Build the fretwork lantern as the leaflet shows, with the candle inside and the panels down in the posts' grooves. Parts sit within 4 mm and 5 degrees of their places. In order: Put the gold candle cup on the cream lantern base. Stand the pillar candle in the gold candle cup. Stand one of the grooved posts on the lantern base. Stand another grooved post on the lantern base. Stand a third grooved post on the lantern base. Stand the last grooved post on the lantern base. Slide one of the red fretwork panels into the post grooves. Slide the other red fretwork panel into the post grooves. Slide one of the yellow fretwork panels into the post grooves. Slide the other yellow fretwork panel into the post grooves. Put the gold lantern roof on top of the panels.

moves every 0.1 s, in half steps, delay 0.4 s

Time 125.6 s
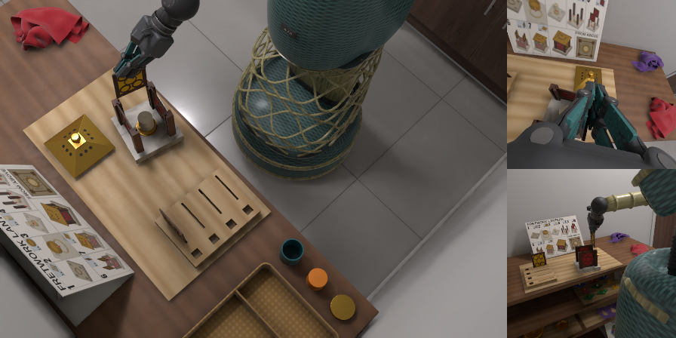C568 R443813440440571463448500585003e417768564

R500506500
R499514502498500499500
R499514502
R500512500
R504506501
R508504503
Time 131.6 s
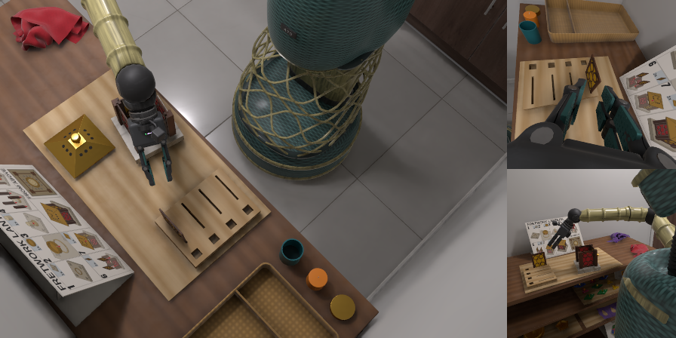C568 R465833378522574436405501468030e411799527

R518508449498478499500
R513506464498484499500
R509502482
hold
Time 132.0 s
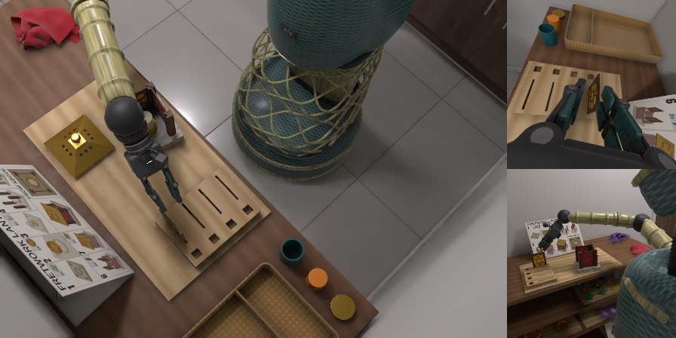C568 R470836363540573445418501442030e416809510

R500500500499500502500
R500500500
R501500498500500500500
R500502500
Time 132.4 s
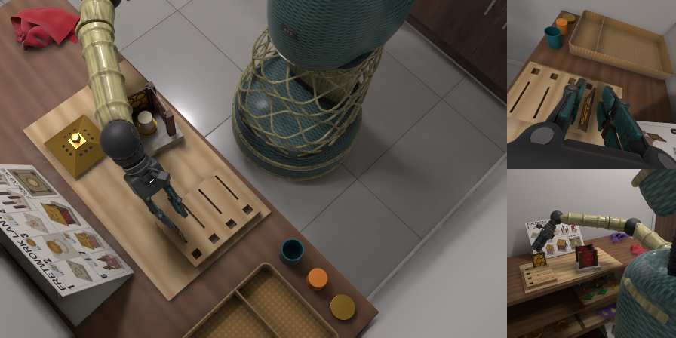C568 R473837355547573450427501432030e421814500

R500514500
R501530498
R503540497
R503542497
